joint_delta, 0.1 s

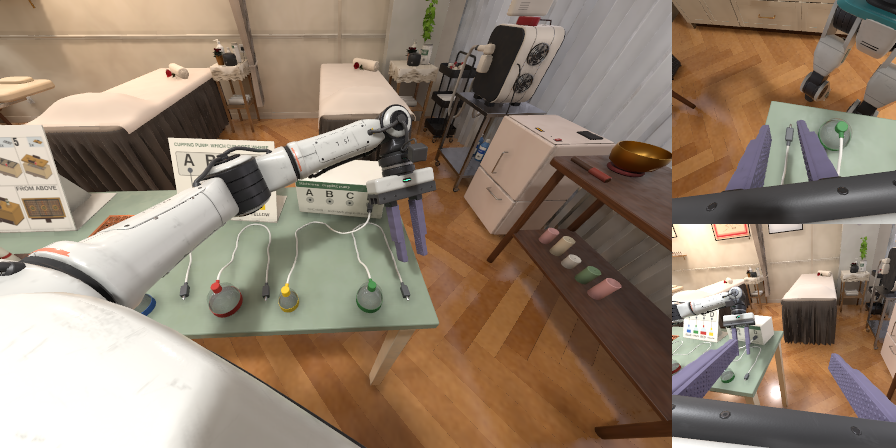R joints -12 53 71 121 -60 89 -9, 344 -374 1155, 70 66 -28, 62 -75 -23, 128. L joints 76 16 -67 61 -74 99 -87, 480 20 906, -41 -44 -80, -73 68 0, 37. Torso joints 312. Base. Head 26 45. Camera 143 36 1284, 64 31 -70, 44 -90 0

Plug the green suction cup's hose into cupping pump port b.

R500500500500500500500500 L500429476398490545364500 B500500500 E499500
